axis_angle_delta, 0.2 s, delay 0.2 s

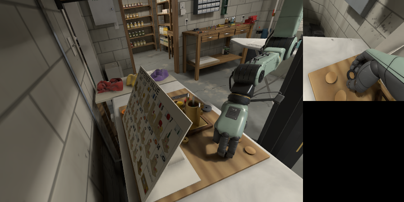R 344 396 32, 1 2 -100, 51 86 3, 36, tips 20 27 149, 31 82 150, 8 82 150, -13 48 78. Base. Camera 499 752 476, 24 -80 -55, -97 -20 -13

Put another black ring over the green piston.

position: 0.2 -0.1 1.3; rotation: 0.72 -0.68 0.11 0.2; gripper: 2.0; thumb: 0.1 1.2 -0.1; index: 0.0 -0.5 -0.1; middle: 0.0 -0.5 -0.2; ring: 0.0 0.0 -0.5
base: 0.0 0.0 0.0
